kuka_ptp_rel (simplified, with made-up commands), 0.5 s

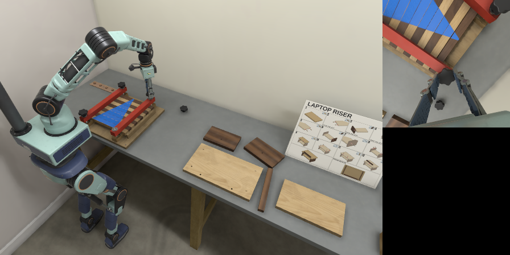R joints 55 45 54 98 -42 60 -127, 517 -154 132, 0 -1 -100, 63 77 -1, 42. Torso joints 403. Base. Camera -432 -949 991, 64 35 -68, 49 -87 2

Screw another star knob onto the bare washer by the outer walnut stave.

PTP_REL {A1 -3.28, A2 -2.42, A3 -5.65, A4 -0.25, A5 4.90, A6 -2.41, A7 20.99}
GRIP(32.2)
